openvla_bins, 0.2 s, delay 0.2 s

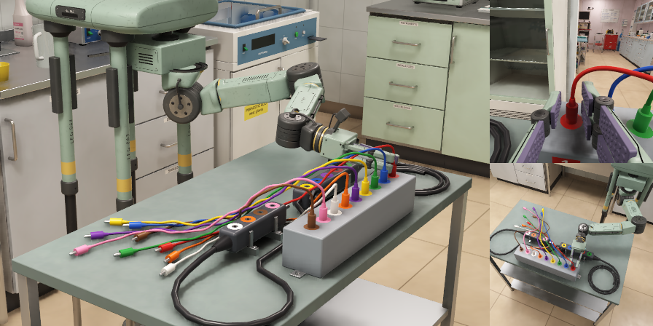R 322 -8 1835, 87 29 -40, -48 26 -84, 25. Base. Camera 1576, 1 -94 -33

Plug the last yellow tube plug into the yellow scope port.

107 112 143 136 131 153 54 128 128 128
